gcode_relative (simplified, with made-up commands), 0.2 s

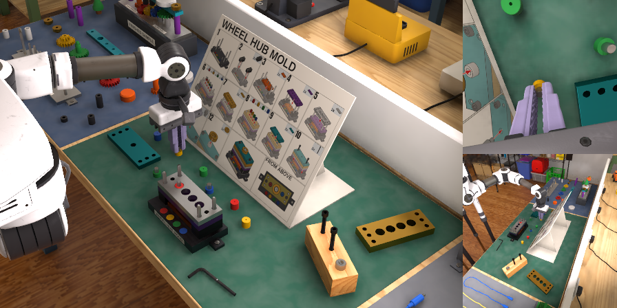R 679 265 907, 0 0 -100, -100 1 0, 8. Base. Camera 56 -748 1861, 47 61 -64, 79 -61 0

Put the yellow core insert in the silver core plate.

G91 G1 X-0.3 Y-0.4 Z11.4 A0.0 B0.0 C0.0 S0.3
